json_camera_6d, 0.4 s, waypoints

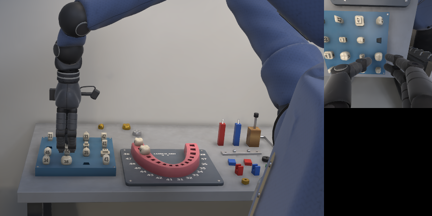R -266 95 1416, -7 95 30, 11 31 -95, 33, tips 0 -28 176, 15 28 178, -15 27 178. Base. Camera 1420, 7 -95 -30
{"arm": {"position": [-0.266, 0.095, 1.416], "rotation": [0.992, 0.031, 0.122, 0.107, 0.308, -0.945], "gripper": 0.033, "thumb": [0.000, -0.028, 0.176], "index": [0.015, 0.028, 0.178], "middle": [-0.015, 0.027, 0.178]}, "base": [0.000, 0.000, 0.000]}

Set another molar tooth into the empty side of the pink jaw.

{"arm": {"position": [-0.271, 0.134, 1.428], "rotation": [0.988, 0.028, 0.155, 0.139, 0.312, -0.940], "gripper": 0.033, "thumb": [0.000, -0.028, 0.176], "index": [0.015, 0.027, 0.178], "middle": [-0.015, 0.027, 0.178]}, "base": [0.000, 0.000, 0.000]}
